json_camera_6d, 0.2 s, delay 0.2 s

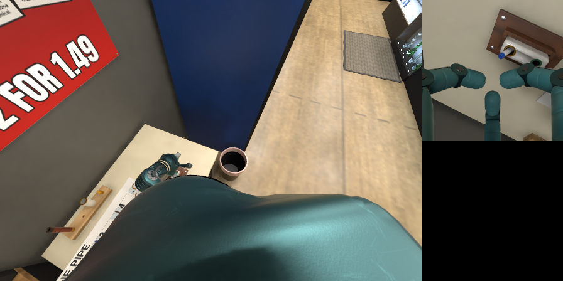R -192 127 755, -7 22 97, -54 81 -22, 19, tips 0 -18 136, 15 9 136, -15 9 137. Base. Camera 856, 0 -50 -87
{"arm": {"position": [-0.192, 0.127, 0.755], "rotation": [0.837, 0.545, -0.057, -0.543, 0.810, -0.221], "gripper": 0.019, "thumb": [0.000, -0.018, 0.136], "index": [0.015, 0.009, 0.136], "middle": [-0.015, 0.009, 0.137]}, "base": [0.000, 0.000, 0.000]}

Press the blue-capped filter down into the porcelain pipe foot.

{"arm": {"position": [-0.193, 0.120, 0.748], "rotation": [0.953, 0.290, -0.085, -0.300, 0.869, -0.394], "gripper": 0.019, "thumb": [0.000, -0.018, 0.136], "index": [0.015, 0.009, 0.136], "middle": [-0.015, 0.008, 0.136]}, "base": [0.000, 0.000, 0.000]}
